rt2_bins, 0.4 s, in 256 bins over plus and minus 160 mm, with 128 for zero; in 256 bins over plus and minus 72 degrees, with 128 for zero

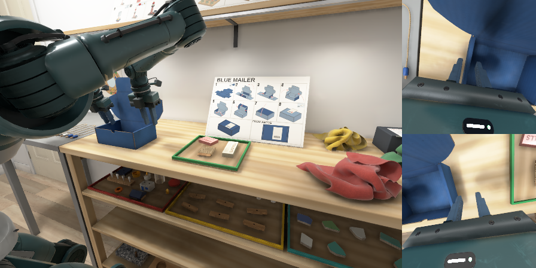R 472 -93 113, 22 0 -97, 2 -100 1, 30. L 496 172 84, 36 0 -93, -1 -100 0, 30. Base. Camera -132 -590 321, 86 39 -34, 40 -91 -3

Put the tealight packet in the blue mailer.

0 132 56 127 128 134 130 158 123 144 148 121 135 127 177 128 128 128
